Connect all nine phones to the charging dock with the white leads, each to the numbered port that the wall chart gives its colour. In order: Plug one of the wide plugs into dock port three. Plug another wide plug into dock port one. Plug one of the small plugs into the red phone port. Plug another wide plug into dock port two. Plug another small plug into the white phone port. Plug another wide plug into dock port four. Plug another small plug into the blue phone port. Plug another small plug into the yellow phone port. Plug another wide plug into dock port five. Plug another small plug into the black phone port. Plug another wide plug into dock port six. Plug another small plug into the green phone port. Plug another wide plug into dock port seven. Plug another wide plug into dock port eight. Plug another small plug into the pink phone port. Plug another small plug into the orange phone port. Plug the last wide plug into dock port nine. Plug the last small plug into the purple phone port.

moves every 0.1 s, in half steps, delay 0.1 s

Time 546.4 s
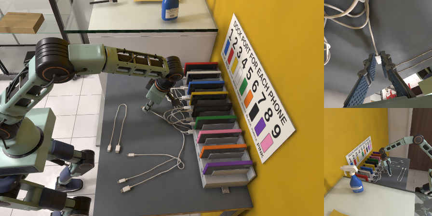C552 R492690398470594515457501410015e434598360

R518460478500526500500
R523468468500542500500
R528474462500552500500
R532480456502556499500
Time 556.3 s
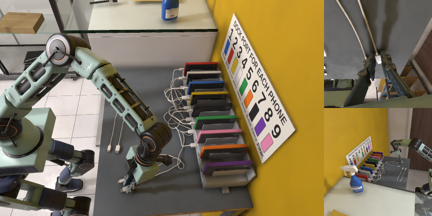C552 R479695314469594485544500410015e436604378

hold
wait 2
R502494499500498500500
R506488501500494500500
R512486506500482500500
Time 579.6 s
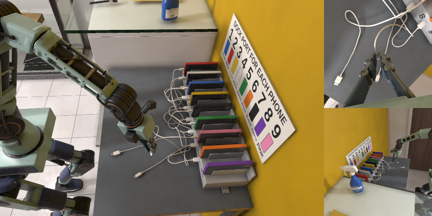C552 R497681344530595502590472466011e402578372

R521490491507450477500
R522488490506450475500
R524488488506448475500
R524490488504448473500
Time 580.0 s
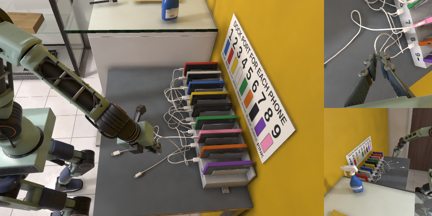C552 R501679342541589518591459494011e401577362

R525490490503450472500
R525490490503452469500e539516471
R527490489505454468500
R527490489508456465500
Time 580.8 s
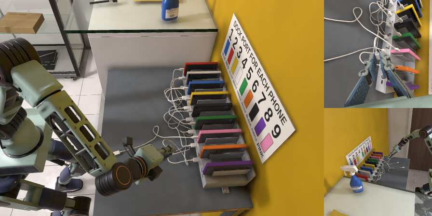C552 R513675337552563558547422541011e419586345

R533504486528470462500
R537512488536474465500
R535516490541478472500
R535516490546482478500
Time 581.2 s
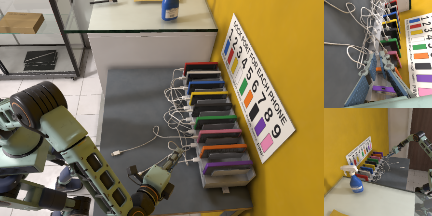C552 R521676334548528583511404526011e433603328

R536514494544486485500
R537514498538490493500
R536510500527492499500
R527504501
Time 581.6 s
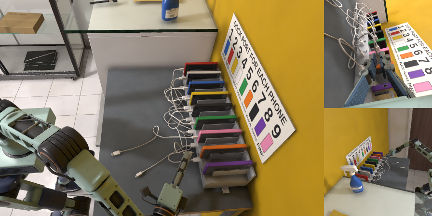C552 R529679332539498592501400497011e443629313

R518502503
R508500504500502500500
hold
hold
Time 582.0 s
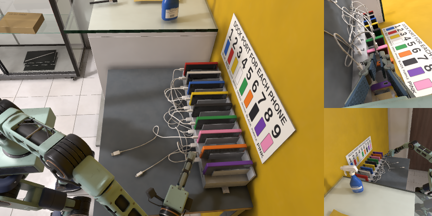C552 R532679332539495592501400494011e445636312

hold
R506500501
R514500502
R520500502
R522500502
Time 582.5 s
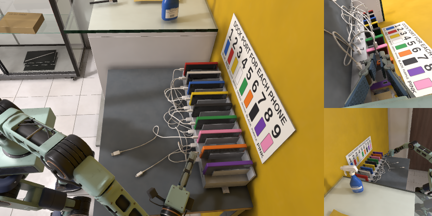C552 R533679332539495592501400494011e445637312

R520502502
R521502501
hold
R518500503
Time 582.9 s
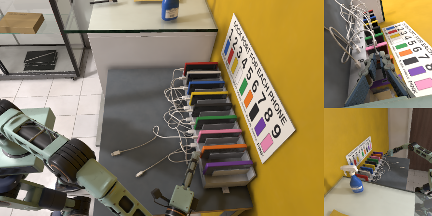C552 R536679332537495593501400494011e446642311

R511500504
R505500503
hold
R505500503
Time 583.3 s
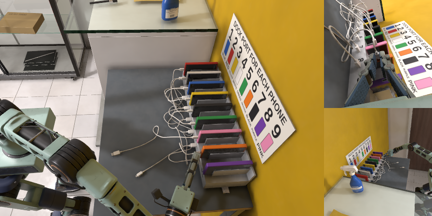C552 R536679332538495592501400494011e446641311

hold
hold
R501500504
R495498504e503488510
R490498503e501486507
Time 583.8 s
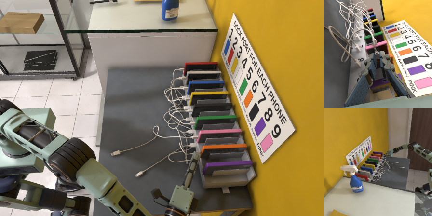C552 R536679332539495592501400494011e446639312

R486498501
hold
hold
hold
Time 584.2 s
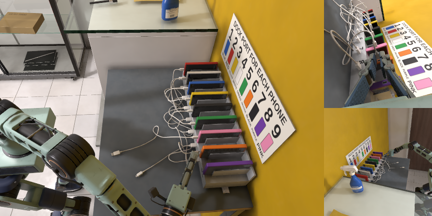C552 R534678333539495592501400494011e446637313

R500500500496506501500
R500500500492512499500
R501498502493510498500
R506500501496506501500
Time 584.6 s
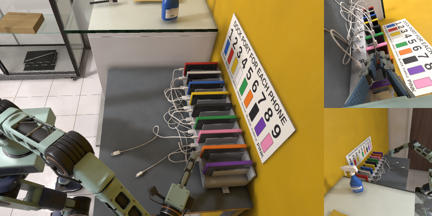C552 R534678333543497590500400497011e445633314

R508502501
R507500502
hold
hold
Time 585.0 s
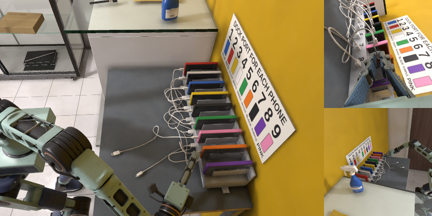C552 R535678333545499589500400499011e444631314

hold
R498500501
R496500501
R496500498
hold
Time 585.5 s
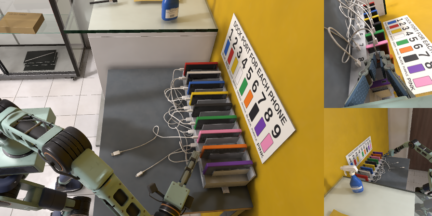C552 R535679333546499589500400499011e444631314

R503500497
R506500501
R506500501
R507500502
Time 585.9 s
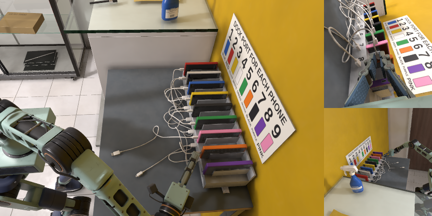C552 R535678333545499589500400499011e444631314

R506500501
hold
hold
R501500502
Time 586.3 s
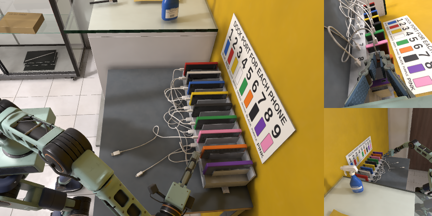C552 R535678333545499589500400499011e445632314

R498500501
R497502500
hold
hold
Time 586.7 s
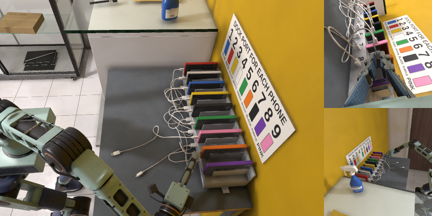C552 R535679333546499589500400499011e444631314

R503502500
R506502501
R507502499
hold
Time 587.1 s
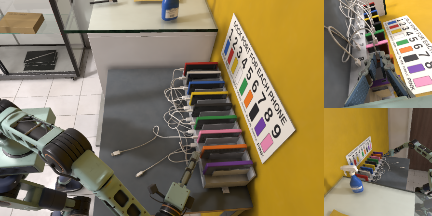C552 R535679333545499589500400499011e445632314

hold
hold
R501500502
R497500500500502500500
R494498499
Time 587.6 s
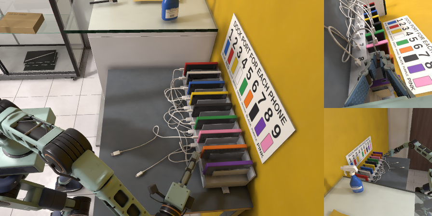C552 R535679333545499589500400499011e445632314

hold
hold
hold
R506500501
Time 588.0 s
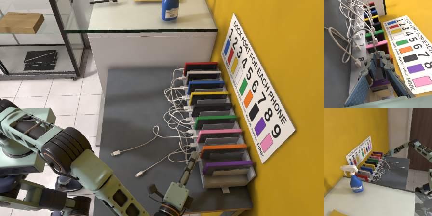C552 R535678332545499589500400499011e444631314

R508500501
R511500501
R511500501
hold
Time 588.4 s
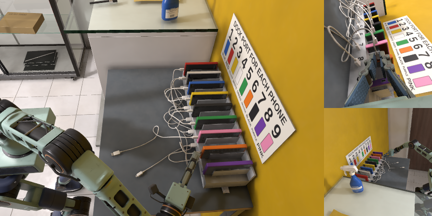C552 R536678332544499590500400499011e445632314

hold
hold
hold
R511500501
R515500503
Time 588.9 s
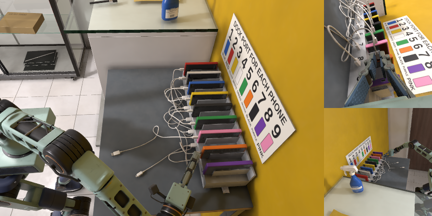C552 R536678332544499590500400499011e445633314

R517500502
R517500502
hold
R513500503
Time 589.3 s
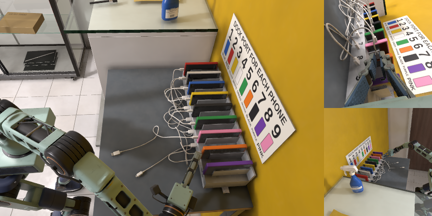C552 R537678332544499590500400499011e445634313

R507500502
R503500503
R501500502
hold
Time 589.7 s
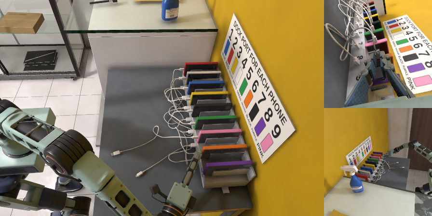C552 R537678332545499589500400498011e445633314

hold
R503500500500500500514
hold
R501500502
hold
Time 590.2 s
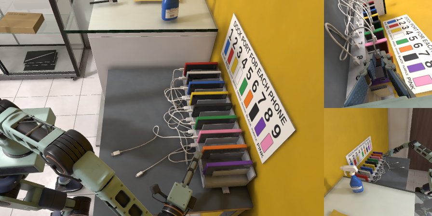C552 R537678332545499589500400498020e445633314

hold
hold
R495500491
R489500480497500500500
R480492472492502499500
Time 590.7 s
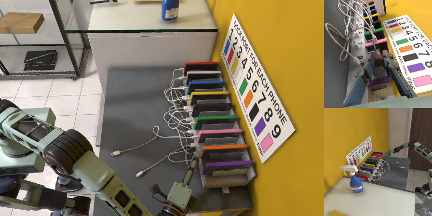C552 R537678332545499589500400498025e445633313

R471482474482504499500
R464468488467506506500e475406539
R463460502456508512500
R459460513454512522500
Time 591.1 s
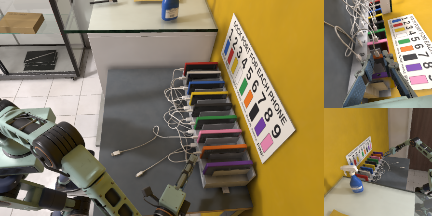C552 R531675327548512587502401513025e441621316

R454466514455516531500
R453482515462518536500
R454500516469522541500
R453510518476528543500
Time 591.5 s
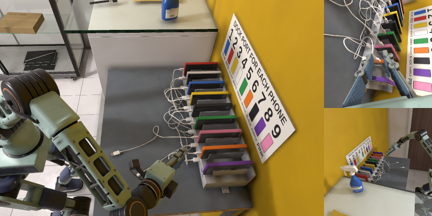C552 R521668330551549571525413542025e428595334

R451510519481532543500
R451512516488534543500
R454514516491538540500
R456516515495542538500
